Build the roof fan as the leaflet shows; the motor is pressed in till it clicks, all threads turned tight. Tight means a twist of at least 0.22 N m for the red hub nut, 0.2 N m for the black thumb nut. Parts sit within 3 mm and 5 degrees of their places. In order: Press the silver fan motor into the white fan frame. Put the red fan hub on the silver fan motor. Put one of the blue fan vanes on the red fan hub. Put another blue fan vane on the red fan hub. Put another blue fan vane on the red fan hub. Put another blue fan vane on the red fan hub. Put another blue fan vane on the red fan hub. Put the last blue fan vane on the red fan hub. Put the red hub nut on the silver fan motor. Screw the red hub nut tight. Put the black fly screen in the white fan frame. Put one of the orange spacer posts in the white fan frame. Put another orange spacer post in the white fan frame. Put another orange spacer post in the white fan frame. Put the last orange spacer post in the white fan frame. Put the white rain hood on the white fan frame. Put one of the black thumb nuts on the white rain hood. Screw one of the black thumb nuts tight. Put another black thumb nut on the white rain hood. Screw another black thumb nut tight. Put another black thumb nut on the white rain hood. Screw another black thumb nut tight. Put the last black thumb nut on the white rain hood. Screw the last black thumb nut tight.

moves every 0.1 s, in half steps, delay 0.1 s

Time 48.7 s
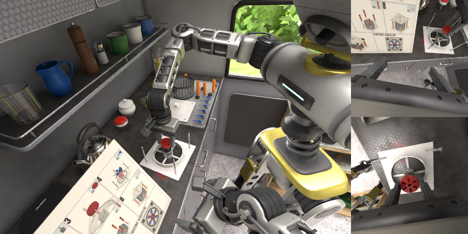C541 R476636367500600500408500539046e499556431 L498622303448577538559500581110e563570220

hold
R496502498
R498502496
R500502494
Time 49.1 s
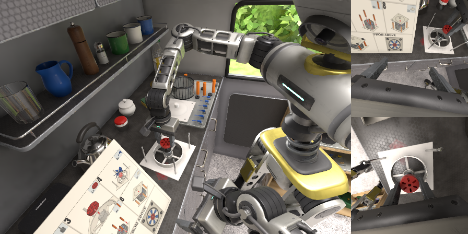C541 R476636367500600500408501539046e499556431 L498621303448577538559500581110e563570220

R501502494
R503502494
R506502496
R506502498e500494498
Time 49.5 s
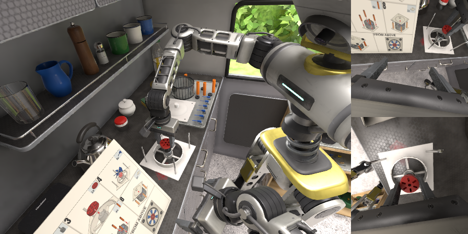C541 R476636366500600500408500539046e499556430 L498621303448577538559500581110e563570220

R506502501
R506502503
R504502504
R502502504
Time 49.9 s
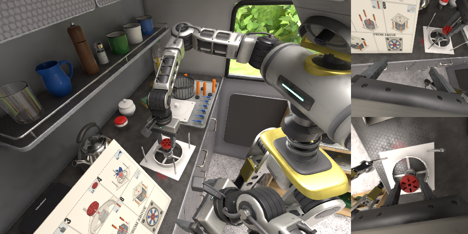C541 R477636367500600500408500539046e499555430 L498622303448577538559500581110e563570220

R500502506
R499502506
R496502504
R494502502
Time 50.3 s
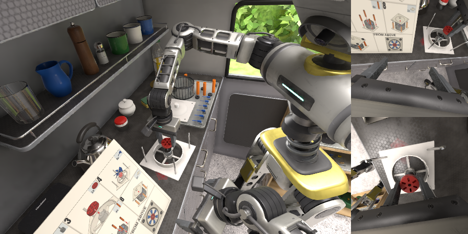C541 R477636367500600499408500539046e500555431 L498621303448577538559500581110e563570220

R492502503
R492502501
R498502496
R501502494
